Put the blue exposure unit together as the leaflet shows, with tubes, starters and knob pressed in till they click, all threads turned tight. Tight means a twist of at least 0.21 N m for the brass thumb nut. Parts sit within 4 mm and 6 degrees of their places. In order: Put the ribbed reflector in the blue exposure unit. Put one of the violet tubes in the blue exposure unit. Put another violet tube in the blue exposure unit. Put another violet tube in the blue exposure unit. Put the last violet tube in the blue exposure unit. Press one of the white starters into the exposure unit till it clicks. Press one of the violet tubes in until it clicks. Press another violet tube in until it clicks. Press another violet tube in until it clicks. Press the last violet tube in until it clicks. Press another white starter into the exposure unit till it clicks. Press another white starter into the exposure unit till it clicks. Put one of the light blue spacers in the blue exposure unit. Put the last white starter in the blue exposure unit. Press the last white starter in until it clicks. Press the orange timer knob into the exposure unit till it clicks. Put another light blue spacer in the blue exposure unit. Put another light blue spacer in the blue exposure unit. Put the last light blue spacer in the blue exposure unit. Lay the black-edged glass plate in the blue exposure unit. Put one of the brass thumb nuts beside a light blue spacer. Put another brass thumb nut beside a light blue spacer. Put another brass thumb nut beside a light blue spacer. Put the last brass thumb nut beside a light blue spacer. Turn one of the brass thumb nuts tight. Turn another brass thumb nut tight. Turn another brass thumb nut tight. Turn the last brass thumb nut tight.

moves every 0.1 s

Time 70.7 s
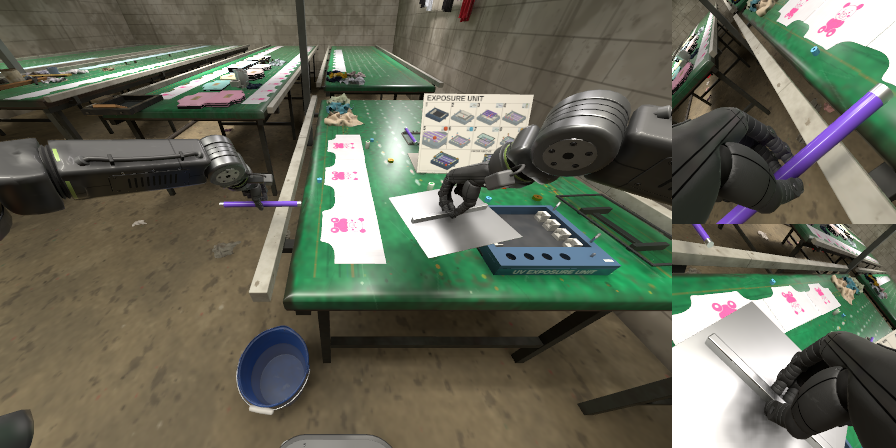C542 R554567338500600499465501594003t514532603i518548603m504547601r491534556l482533550e620532267 L449592373501600500503500400009t514469604i518447604m503448603r492466556l482467550e401531293 E500542

B505470500
B507461500
B509453500
B510447500
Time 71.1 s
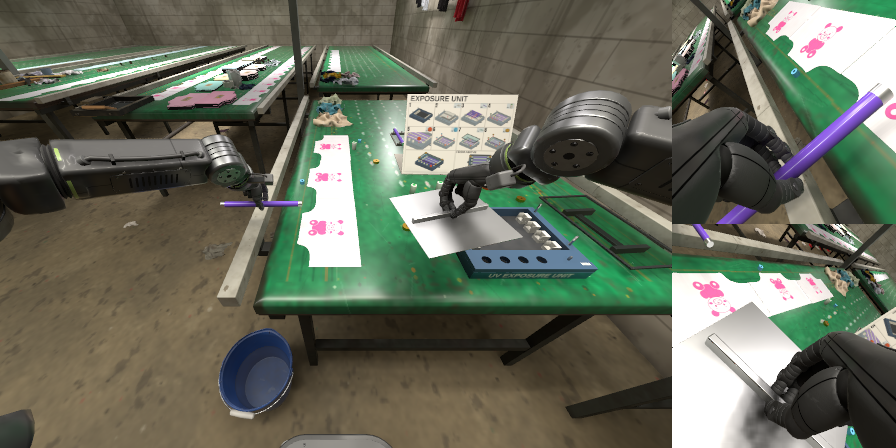C542 R554568338500600499465500594003t514532603i518548603m504547601r491534556l482533550e617532266 L448592373501600500503500400009t514469604i518447604m503448603r492466556l482467550e398531292 E500542

B511442500
B512438500
B512435500
B512434500
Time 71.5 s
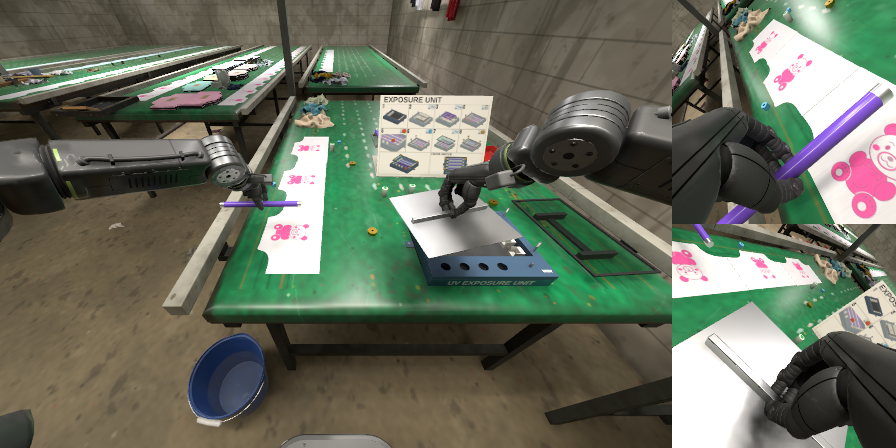C542 R554568338500600499465501594003t514532603i518548603m504547601r491534556l482533550e616532266 L448592373501600500503500400009t514469604i518447604m503448603r492466556l482467550e397531292 E500542

B512435500
B512437500
B511440500
B510444500
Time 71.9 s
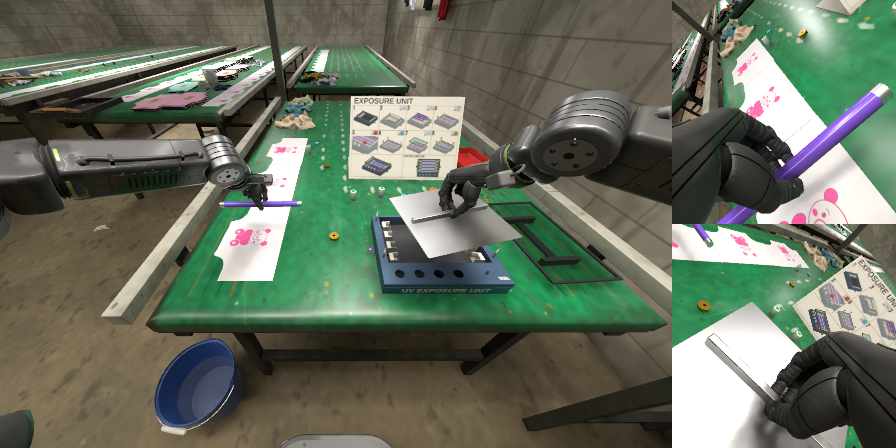C542 R554568338500600499465500594003t514532603i518548603m504547601r491534556l482533550e616532266 L448592373501600500503500400009t514469604i518447604m503448603r492466556l482467550e397531292 E500542

B509451500
B508458500
B506466500
B505475500
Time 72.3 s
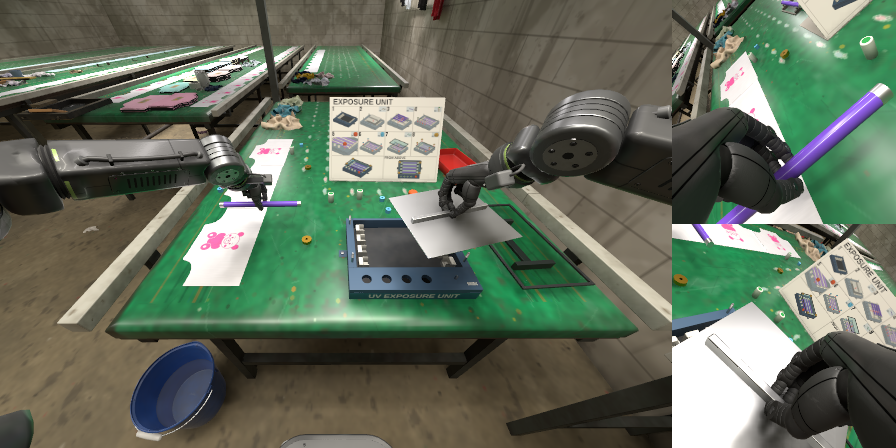C542 R554568338499600499465500594003t514532603i518548603m504547601r491534556l482533550e617532266 L448592373500600500503500400009t514469604i518447604m503448603r492466556l482467550e398531292 E500542

B503486500
B501495500
hold
hold
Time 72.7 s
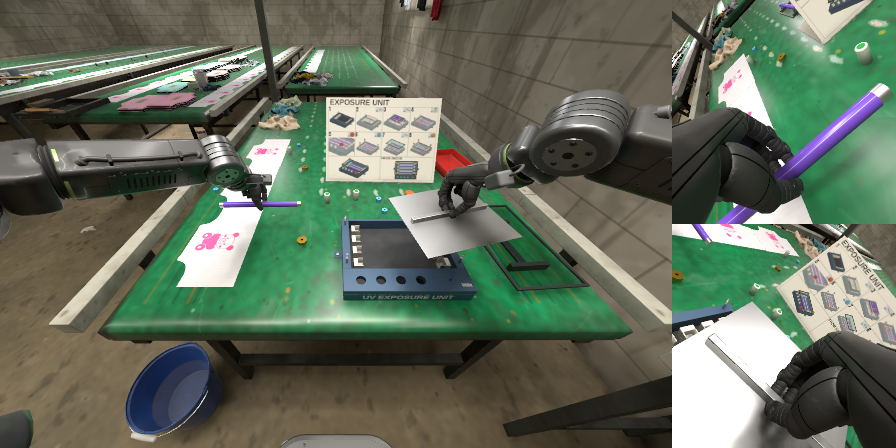C542 R554568338500600499465500594003t514532603i518548603m504547601r491534556l482533550e619532267 L448592373501600500503500400009t514469604i518447604m503448603r492466556l482467550e400531292 E500542

hold
hold
hold
hold
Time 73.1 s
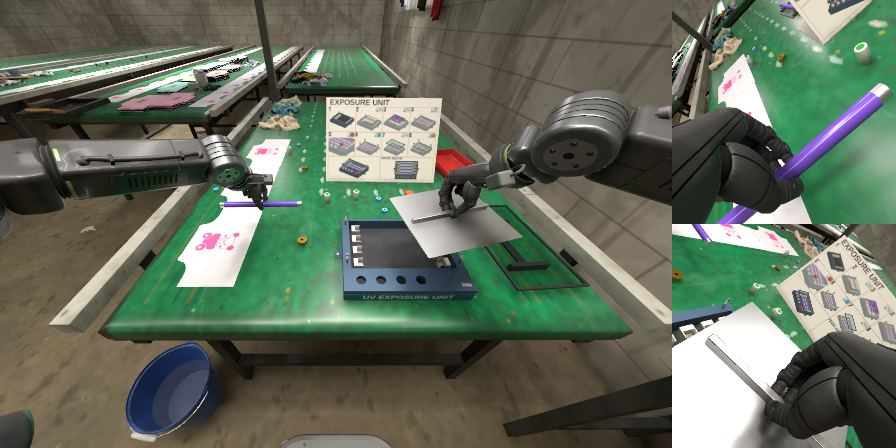C542 R554568338500600499465500594003t514532603i518548603m504547601r491534556l482533550e619532267 L448592373501600500503500400009t514469604i518447604m503448603r492466556l482467550e400531293 E500542

hold
R491509508500505500500 L508490496504500500500
R483520518500511500500 L519482494510500500500
R472534530500518500500 L537482490521500501500
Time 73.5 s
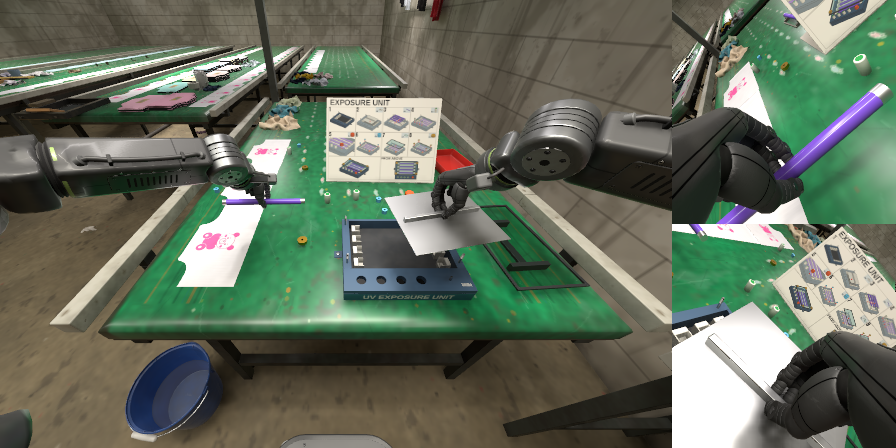C542 R551572342500600499472501596003t514532603i518548603m504547601r491534556l482533550e617531270 L452588373500600507503507400009t514469604i518447604m503448603r492466556l482467550e400530292 E500542

R466544536501523500500 L551488486530501501500
R466553536501522500500e458496554 L554493484531502500500
R470559530502519500500e461505549 L547495486527502499500
R480556519501512500500e471513537 L530496490518502499500
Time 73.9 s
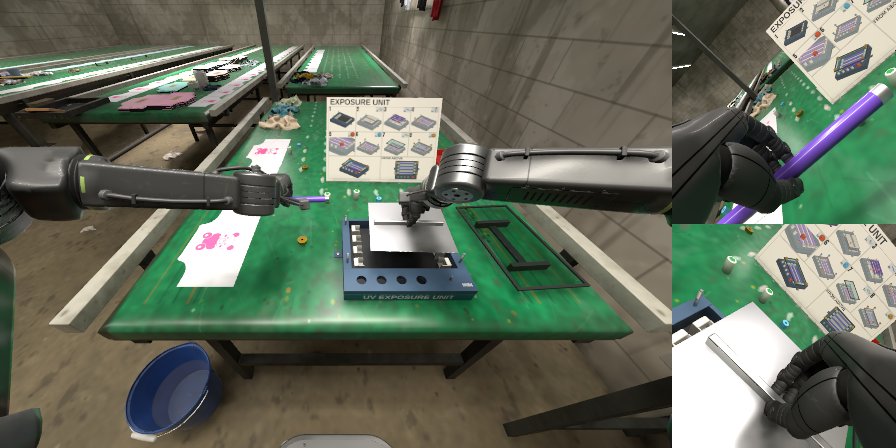C542 R540590353500600499496501600003t514532603i518548603m504547601r491534556l482533550e605529287 L469586369499592539501539408009t514469604i518447604m503448603r492466556l482467550e405530295 E500542

R489548509e484517524
R496531502e493512512 L505498497
Re497508506 L501499498501500500500
hold
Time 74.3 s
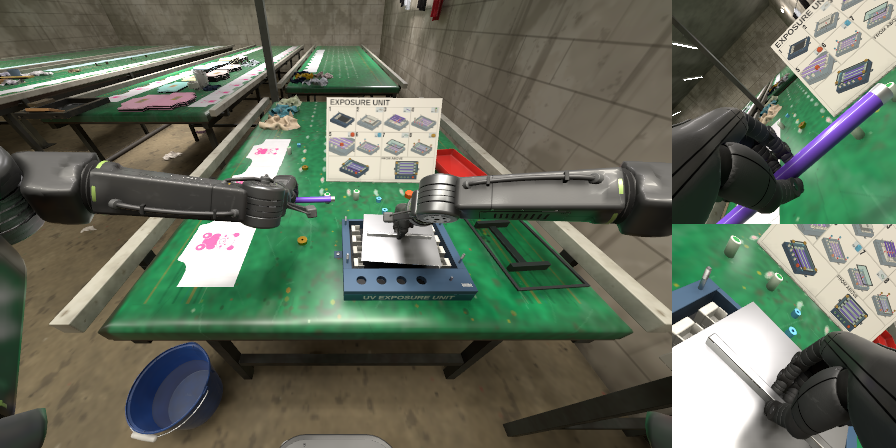C542 R539600355500600500499500600003t514532603i518548603m504547601r491534556l482533550e600533293 L471585369500590544501544410009t514469604i518447604m503448603r492466556l482467550e406531297 E500542

R499500499
R499499499501500500500
hold
R500499499 L500499499
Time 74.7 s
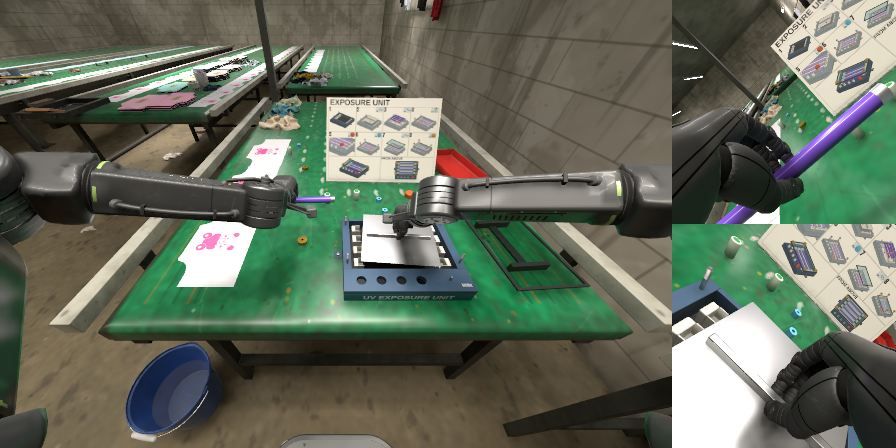C542 R538601355500600500499500600003t514532603i518548603m504547601r491534556l482533550e601533293 L471586369500590544501544410009t514469604i518447604m503448603r492466556l482467550e406532297 E500542

hold
R501499500499497501500
R502500502497492503500
R502502503496489504500
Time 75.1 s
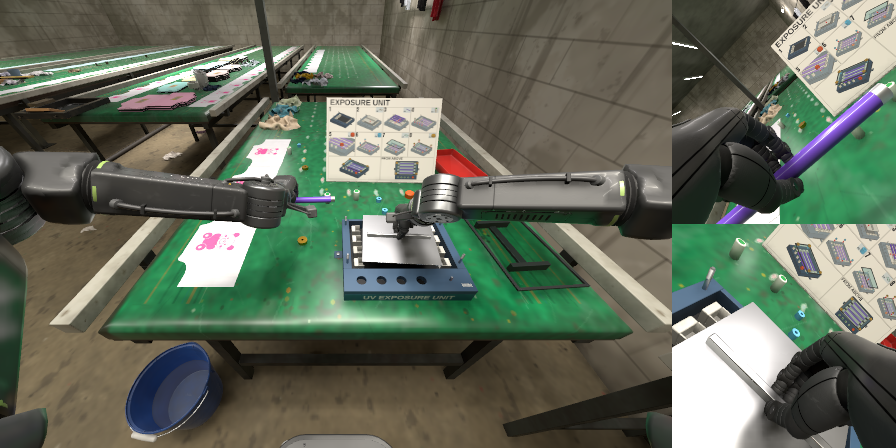C542 R539601355498600498494502600003t514532603i518548603m504547601r491534556l482533550e601534292 L471585369500590544501544410009t514469604i518447604m503448603r492466556l482467550e406532297 E500542

R502504502497491503500
R501505501498494502500
R500506500
R500506499
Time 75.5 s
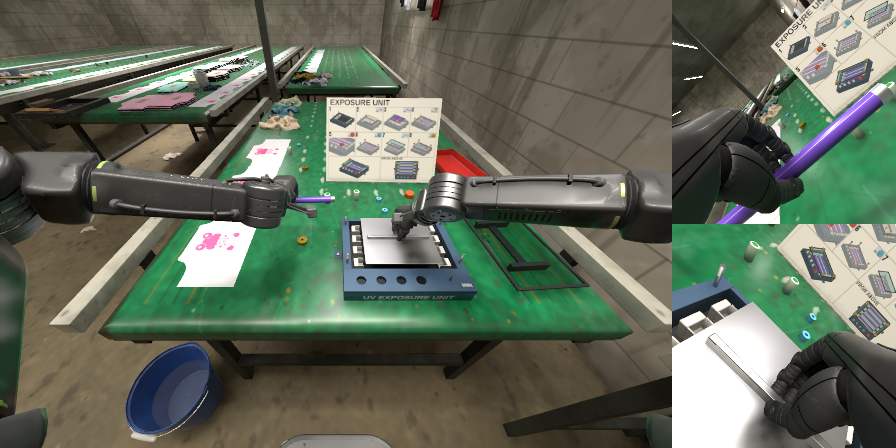C542 R539603356496600495487504599003t514532603i518548603m504547601r491534556l482533550e603536292 L471585369500590544501544410009t514469604i518447604m503448603r492466556l482467550e406532297 E500542

R500506499
R500506499
R500506499
R500506499
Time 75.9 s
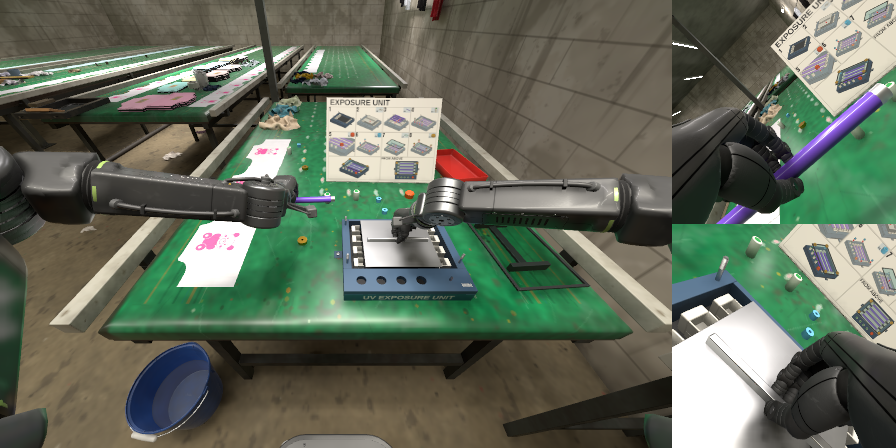C542 R539605356496600495487504599003t514532603i518548603m504547601r491534556l482533550e603537292 L471585369500590544501544410009t514469604i518447604m503448603r492466556l482467550e406532297 E500542

R499506499
R499506499
R499506499
R500506499
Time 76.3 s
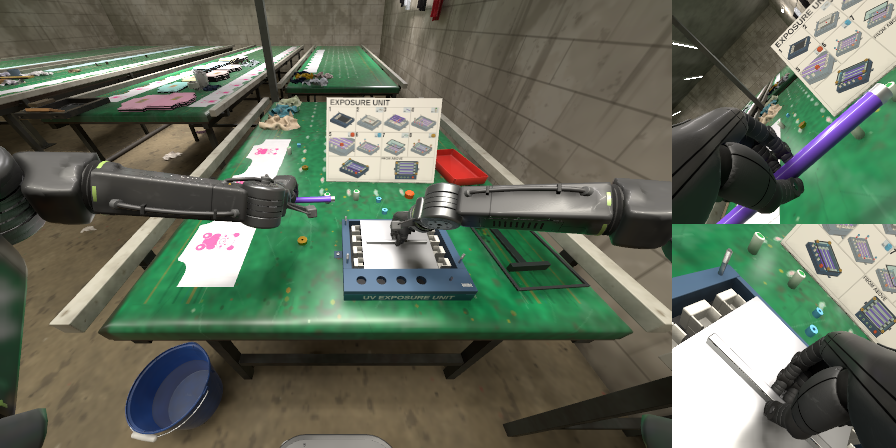C542 R539608356496600495487504599003t514531603i518548603m504547601r491534556l482533550e602538293 L471585369500590544501544410009t514469604i518447604m503448603r492466556l482467550e406532297 E500542

R500506499
R500506498
R500506498e498501502
R500507498e498501502
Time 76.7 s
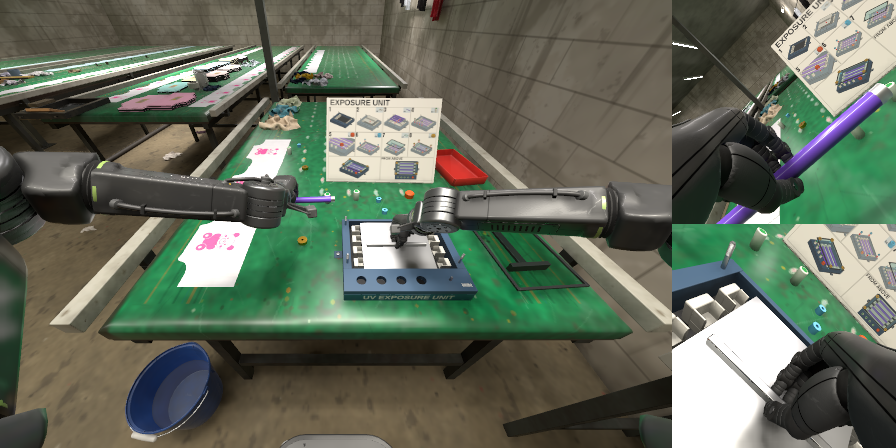C542 R539610356496600495487504599003t514531603i518548603m504546601r491534556l482533550e602539293 L471585369500590544501544410009t514469604i518447604m503448603r492466556l482467550e406531297 E500542

R500497500e499501501
Re500500500
hold
hold
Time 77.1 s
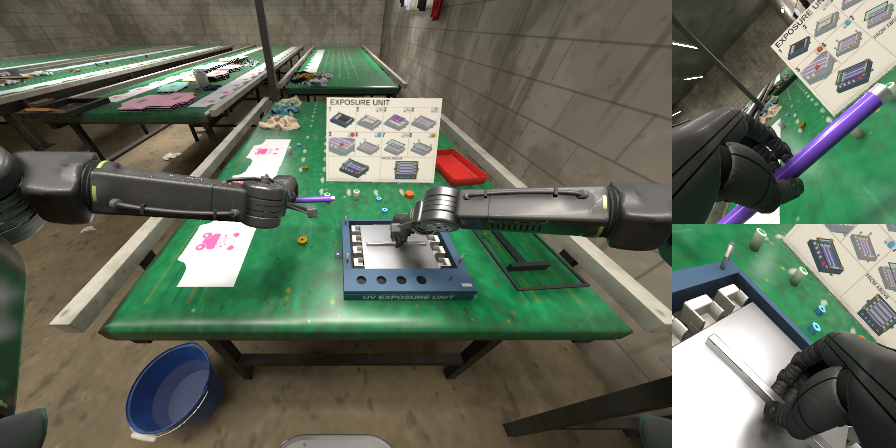C542 R539609356496600495487504599003t515531603i518548603m504547601r491534556l482533550e602539293 L471585369500590544501544410009t514469604i518447604m503448603r492466556l482467550e406531297 E500542

hold
hold
R500491499
R500483498
R500477498
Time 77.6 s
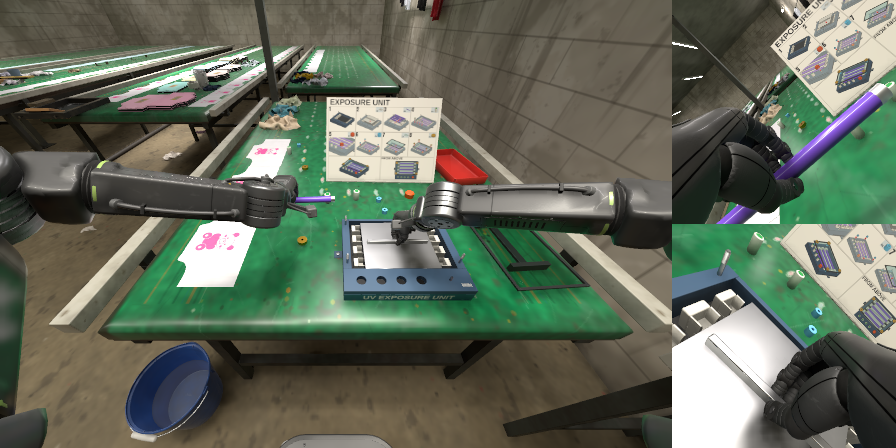C542 R539606356496600495487504599003t515531603i518548603m504547601r491534556l482533550e603538292 L471585369500590544501544410009t514469604i518447604m503448603r492466556l482467550e406531297 E500542

R499476498
R499483499
hold
R500496500
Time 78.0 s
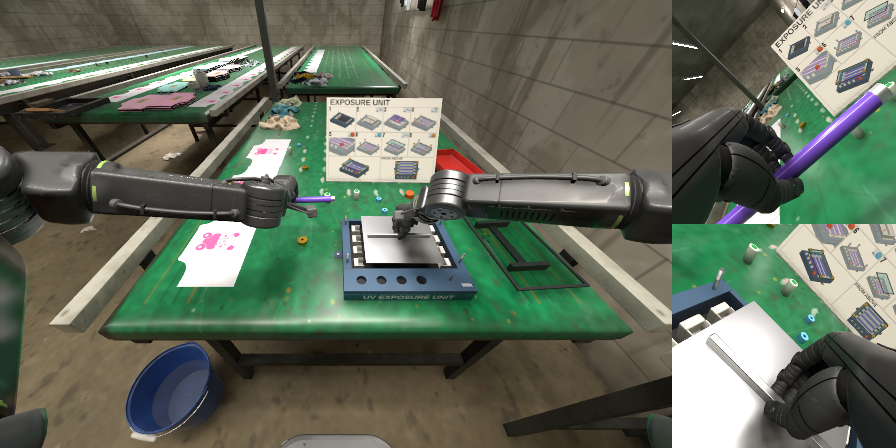C542 R539601356496600495487504599003t515531603i518548603m504547601r491534556l482533550e603536291 L471585369500590544501544410009t514469604i518447604m503448603r492466556l482467550e406531297 E500542

hold
hold
hold
R500500498
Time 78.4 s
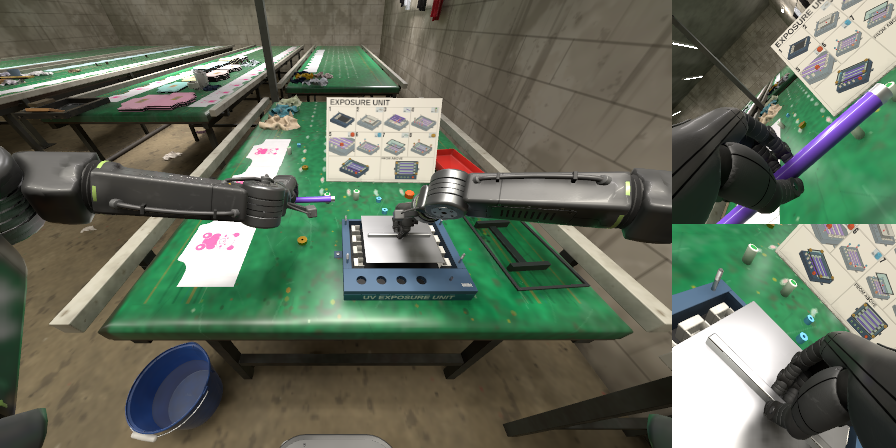C542 R539601356496600495487504599003t515531603i518548603m504547601r491534556l482533550e603536291 L471585369500590544501544410009t514469604i518447604m503448603r492466556l482467550e406531297 E500542

R500503498499499501500
R499505498
R499506498498499500500
R499506498
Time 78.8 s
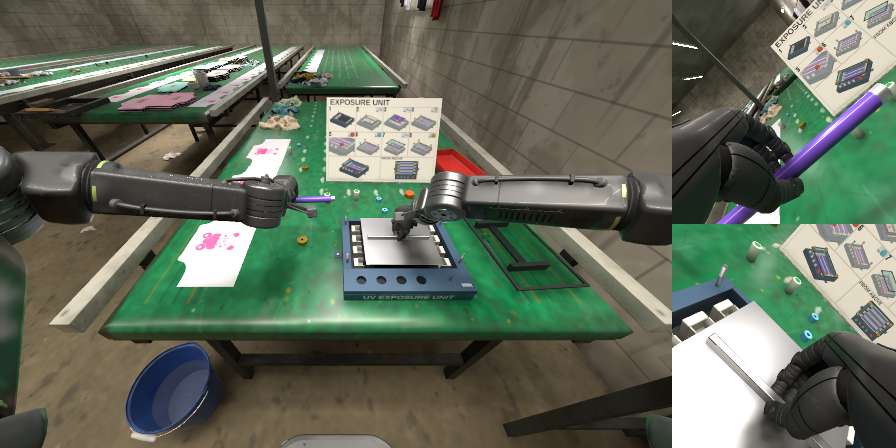C542 R539603356496600494486506599003t515531603i518548603m504547601r491534556l482533550e603537291 L471585369500590544501544410009t514469604i518447604m503448603r492466556l482467550e406531297 E500542

R500506499
R500506499500500500500
R500506499
R500506499
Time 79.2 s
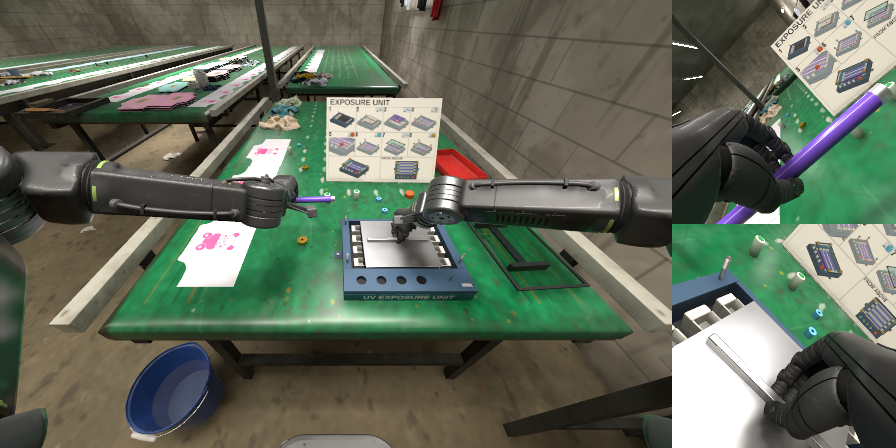C542 R539605356496600493486506599003t515531603i518548603m504547601r491534556l482533550e603538292 L471585369500590544501544410009t514469604i518447604m503448603r492466556l482467550e406531297 E500542

R500506499
R499506499
R499506499
R499506499e497501503
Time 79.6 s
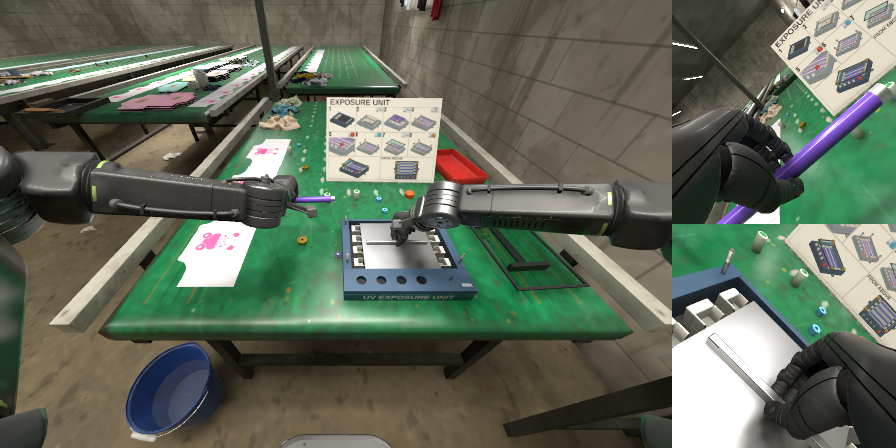C542 R539608356496600493485506599003t515531603i518548603m504547601r491534556l482533550e603539293 L471585369500590544501544410009t514469604i518447604m503448603r492466556l482467550e406531297 E500542

R500506499e497501503
R500506499e497501503
R500506498
R500506498
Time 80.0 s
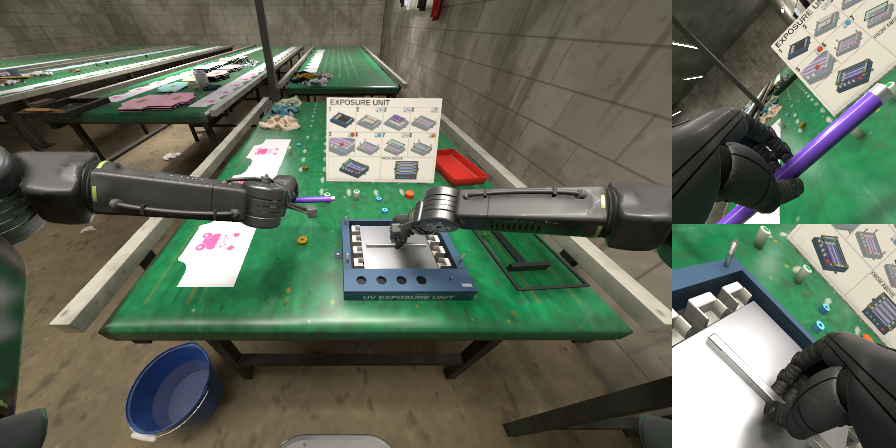C542 R539610355496600493485506599003t515531603i518548603m504547601r491534556l482533550e602539293 L471585369500590544501544410009t514469604i518447604m503448603r492466556l482467550e406532297 E500542

R500506499
R500506499
R500506499
R500504499
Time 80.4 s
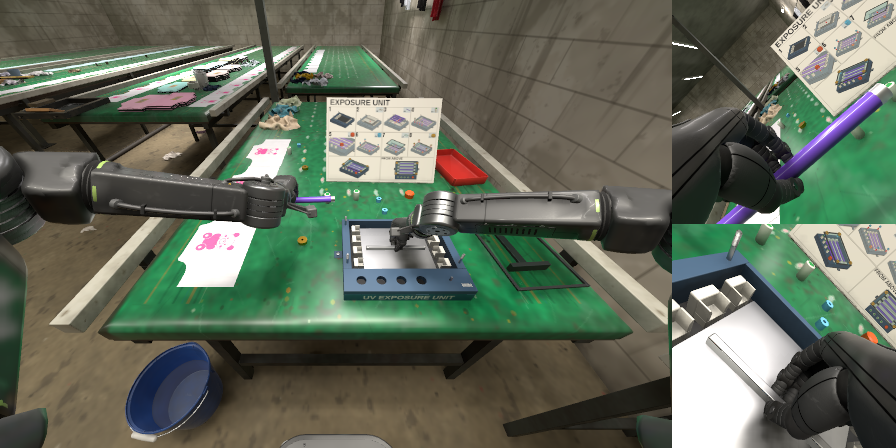C542 R539613355496600493485506599003t515531603i518548603m504547601r491534556l482533550e602541294 L471585369500590544501544410009t514469604i518447604m503448603r492466556l482467550e406532297 E500542

R500502499
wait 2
Rt500507498i500496499m500498499
Rt500501500i500499500m500499500
R500499499t500499500i500501500m500501500
R500497499t500499500i500502500m500502500 L502499499
R500484499i500501500 L516500499
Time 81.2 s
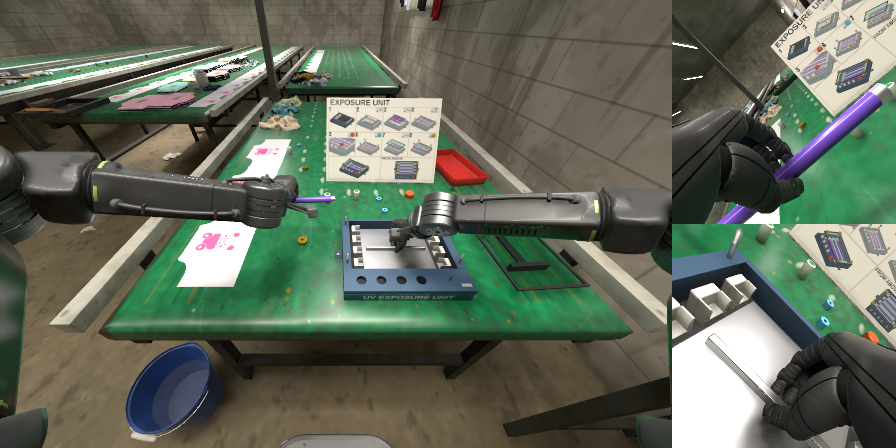C542 R539613356496600493486506599007t515529604i518550603m504548601r491534556l482533550e602541294 L471585369500590544501544410009t514469604i518447604m503448603r492466556l482467550e406532297 E500542

R500468499 L532500499
R501450498m500499500e503478490 L553501499e545499523
R504441495t499496500i501502501m501502502e506474485 L567501500e559499526
R516443485501500500500t499495501i501503501m501504503e516478475 L576501500e568502525
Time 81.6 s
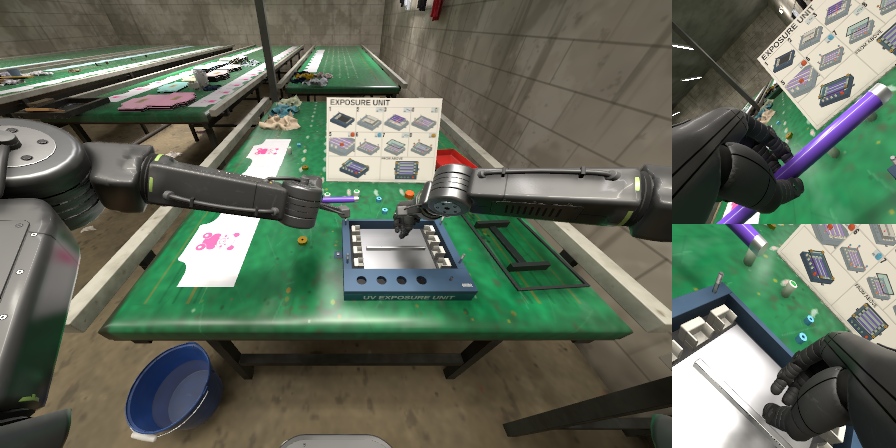C542 R540596355496600494486506599009t514528603i518551604m504549602r491534556l482533550e604535290 L489586369499590544501544410009t514469604i518447604m503448603r492466556l482467550e419531304 E500542

R530453474502500499500t498495501i502503501m501505503 L579501499e572506521
R544468463502500498500i501503501m501504502 L580501499e573509515
R553481455502500498500 L580502498e574511509
R558489451503500498500 L580503499e573520505
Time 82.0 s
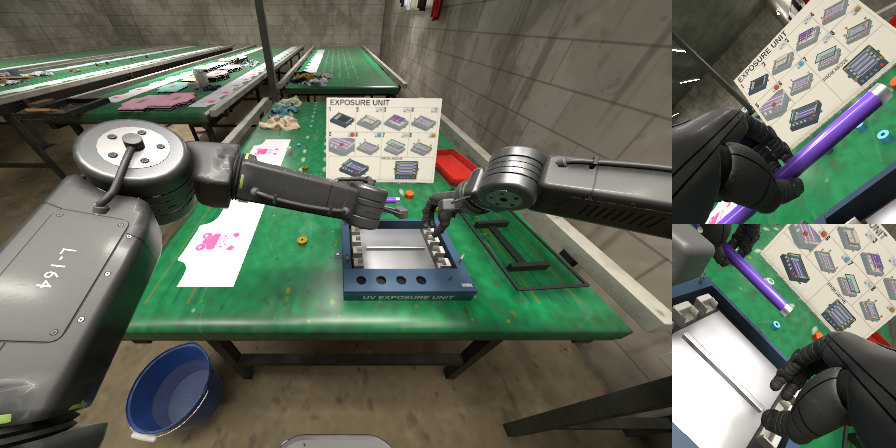C542 R555586343497600497486503599017t513524604i520554605m505554605r491534556l482533550e615534275 L516587370499590543501543410009t514469604i518447604m503448603r492466556l482467550e443533310 E500542

R557492450503500497500 L577508499e568538503
R550494456m500501500 L562522499e554555502
R539495464501500498500 L544538499e540564500
R524497478 L523546500e523563498
